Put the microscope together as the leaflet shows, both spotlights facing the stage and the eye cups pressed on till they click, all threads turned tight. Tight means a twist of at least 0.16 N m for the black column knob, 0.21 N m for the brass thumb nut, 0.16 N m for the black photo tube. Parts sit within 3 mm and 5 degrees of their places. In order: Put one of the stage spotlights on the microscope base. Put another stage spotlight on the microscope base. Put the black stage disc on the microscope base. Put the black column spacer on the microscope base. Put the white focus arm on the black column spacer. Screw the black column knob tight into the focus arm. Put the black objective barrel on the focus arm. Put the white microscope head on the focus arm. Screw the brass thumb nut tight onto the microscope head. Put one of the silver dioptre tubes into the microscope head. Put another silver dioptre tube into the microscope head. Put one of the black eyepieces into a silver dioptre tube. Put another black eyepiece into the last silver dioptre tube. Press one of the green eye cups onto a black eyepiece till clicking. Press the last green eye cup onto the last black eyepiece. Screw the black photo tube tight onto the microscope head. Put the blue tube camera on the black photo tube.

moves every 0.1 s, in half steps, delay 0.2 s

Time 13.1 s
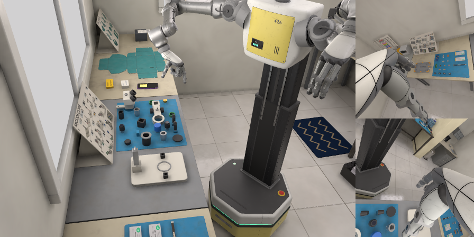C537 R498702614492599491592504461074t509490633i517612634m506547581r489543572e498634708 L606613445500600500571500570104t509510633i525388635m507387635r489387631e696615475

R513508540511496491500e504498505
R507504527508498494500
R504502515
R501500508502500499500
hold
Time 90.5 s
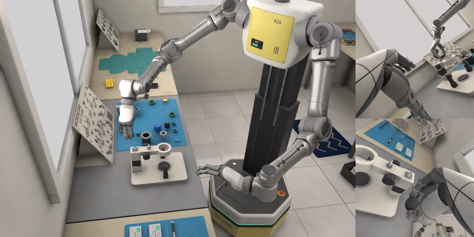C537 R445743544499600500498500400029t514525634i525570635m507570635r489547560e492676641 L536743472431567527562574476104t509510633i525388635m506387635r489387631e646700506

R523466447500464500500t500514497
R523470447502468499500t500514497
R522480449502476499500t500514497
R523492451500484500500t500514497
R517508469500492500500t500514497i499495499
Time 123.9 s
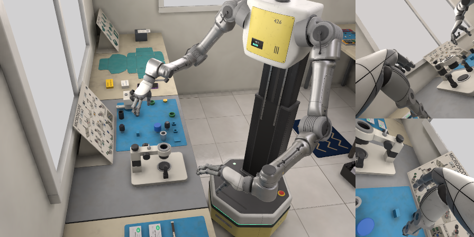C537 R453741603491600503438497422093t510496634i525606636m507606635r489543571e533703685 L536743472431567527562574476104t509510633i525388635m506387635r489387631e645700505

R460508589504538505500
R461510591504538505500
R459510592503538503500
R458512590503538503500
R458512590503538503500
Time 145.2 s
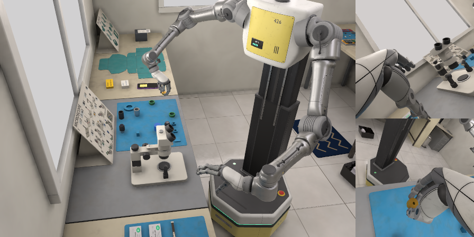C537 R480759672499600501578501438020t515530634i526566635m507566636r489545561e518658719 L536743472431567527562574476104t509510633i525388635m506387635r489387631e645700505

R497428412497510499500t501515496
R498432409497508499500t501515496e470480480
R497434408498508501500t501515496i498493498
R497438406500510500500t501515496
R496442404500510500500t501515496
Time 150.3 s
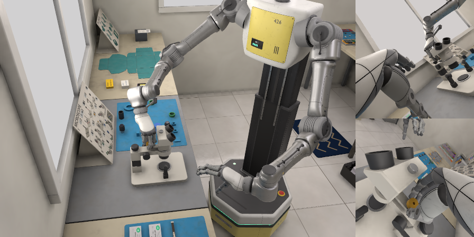C537 R469741527495600497542500409020t515530634i525566635m507566636r489547561e495678628 L536743472431567527562574476104t509510633i525388635m506387635r489387631e645700506

R503498501498528501500t497515496
R503498501498528501500t497515496
R503498501500528500500t497515496
R503498501500528500500t497515496
R503498501498528501500t497515496
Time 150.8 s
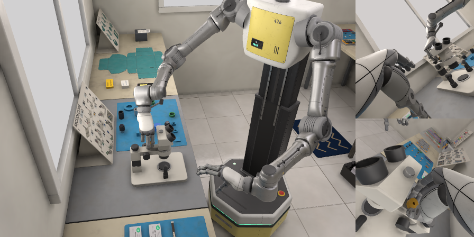C537 R469741527495600499517499401020t515530634i525566635m507566636r489547561e497682633 L536743472431567527562574476104t509510633i525388635m506387635r489387631e645700506

R503498501498528501500t497515496
R503498501498522501500t497515496
Rt497515496
Rt497515496
Rt497515496
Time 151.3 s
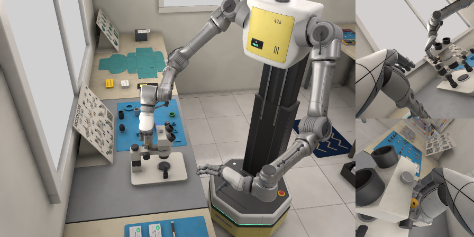C537 R469741527494600499494498400020t515530634i525566635m507566636r489547561e502688635 L536743472431567527562574476104t509510633i525388635m506387635r489387631e645700506

Rt497515496
Rt498508498i500497499m500496498
R503496501t500499500i500500501m500499500e493492494
R501496502502496499500i500501500m500501500
R502496504503486497500
R500498504502480495500t500500499i500501500m500501500
R500498504500480496500t500499500i500502500m500501500
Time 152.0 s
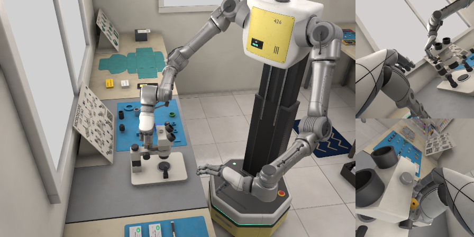C537 R469741527495600499497499400023t515528634i526567636m507567636r489547561e500686634 L536743472431567527562574476104t509510633i525388635m506387635r489387631e645700506

R498496512500486496500t499495500i500506500m500505500
R499496524t499496500i500506500m500509499r500498505
R485498526t500498500i500505500m500508498r500499506
R461498521t500502500r500499506
R461498491i499497499r500499506
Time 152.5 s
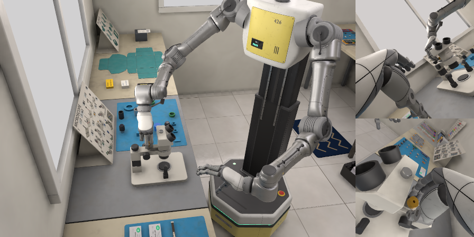C537 R469741529498600500509500400034t514525634i526574636m507575637r489546562e497683635 L536743472431567527562574476104t509510633i525388635m506387635r489387631e645700506

R488500446i497491498m500498500
R521500441i498493498m500497500r500499503
R539496483501498502500i500498500m500497501
R546496511
R552498500i501501501r500500501
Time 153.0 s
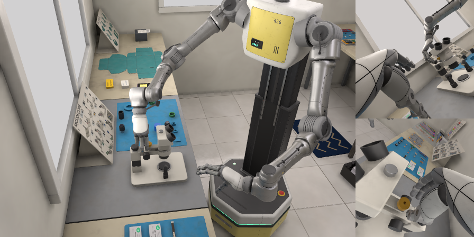C537 R465741522499600500509500400033t515526634i525575635m507577635r489544570e497680627 L536743472431567527562574476104t509510633i525388635m506387635r489387631e645700506

R541496504t501508499
R519498540t502512499
R492500553t502511499
R470500532t500502500
R455498513t500498500
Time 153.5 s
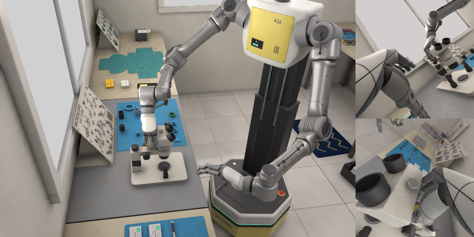C537 R473741529498600500510500400031t515528634i526575636m507575636r489544572e498684637 L536743472430567527562575476104t509510633i525388635m506387635r489387631e645700506

R445498508m500493498
R455498487m500492497
R486498447i498490499m500497499
R521498443i498492498m500501500
R541496485i499498500
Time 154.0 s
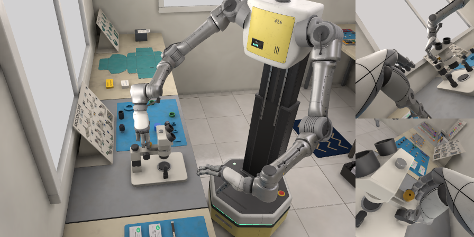C537 R463741529499600500510500401034t515527634i527580636m507574635r489544572e496680633 L536743472431567527562574476104t509510633i525388635m506387635r489387631e645700506

R546496511i500501500
R551498498
R538498503t501508499
R518498538t502511499
R492500553t502511499
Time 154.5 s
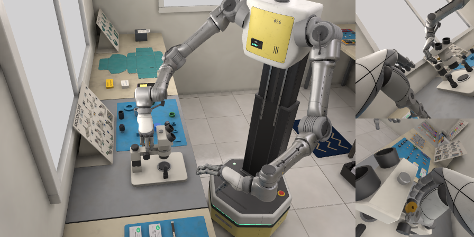C537 R472741524498600500510500401040t513518635i525574635m507575635r489544572e499683631 L536742473431567527562574475104t509510633i525388635m506387635r489387631e645700506

R473500533t500503500
R457498512t500499500
R443498509t499497500m499493499
R453498487m499492499
R486500447i498491499
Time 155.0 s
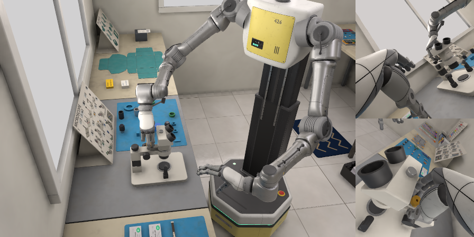C537 R469741530498600500511500401033t515529634i526577636m507581636r489544572e497683636 L536743472430567527562575476104t509510633i525388635m506387635r489387631e646700506

R521498443i499493499m500501500
R541496485i500499500
R546496511
R551498498
R538498503t501508499
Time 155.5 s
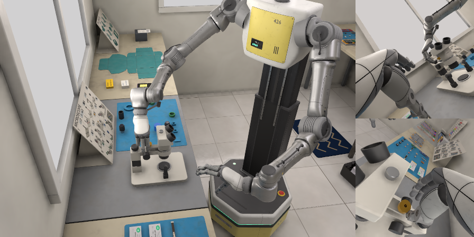C537 R466742523498600500510501400035t514523634i525573635m507574635r489544572e497681628 L536743472431567527562574476104t509510633i525388635m506387635r489387631e645700506

R518498538t502511499
R492500553t502511499
R473500533t500502500
R457498512t500499500
R442498507m500493499
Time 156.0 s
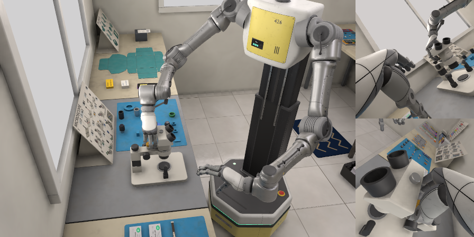C537 R472741530498600500510500401031t515529634i526574636m507579636r489544572e498684637 L536743472430567527562575476104t509510633i525388635m506387635r489387631e645700506

R455498487t500498500m500492498
R486498447i498491498m500497499
R519498444i499493499m499500500
R539496485i500499500m500501501
R546496511
